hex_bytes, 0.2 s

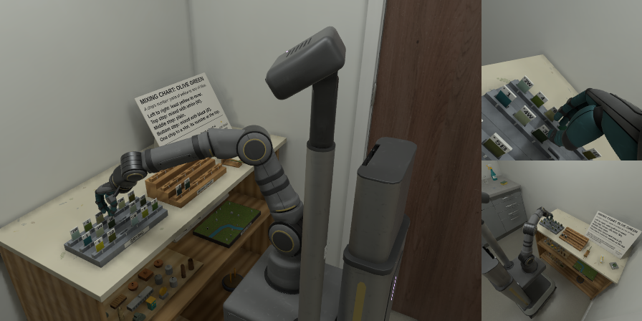R -404 645 940, -10 99 6, -85 -12 51, 15, tips 12 25 104, 18 53 105, 3 54 106. Base. Camera 1535, -1 46 89, 100 3 0

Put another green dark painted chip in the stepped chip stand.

800800800800800800CE4800800800800800800800800800800800800
